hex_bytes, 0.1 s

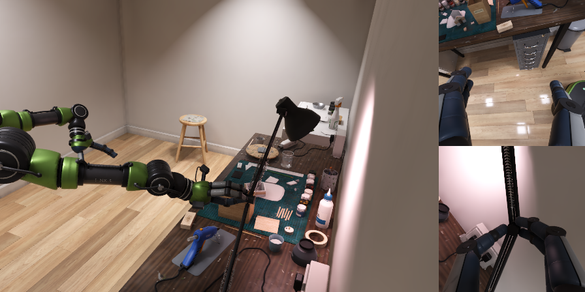R 91 494 767, 100 0 -9, -5 -84 -54, 14, tips 0 -15 143, 12 14 145, -12 18 145. L -459 654 1215, 68 71 -19, -50 25 -83, 126, tips 0 75 145, 12 -74 147, -12 -74 147. Camera 1601, 2 41 91, 100 -6 0

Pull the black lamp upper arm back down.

7FF801800800800800E0B8007D780E80082280880082E80D801800801800800800000800800800800800800800800800
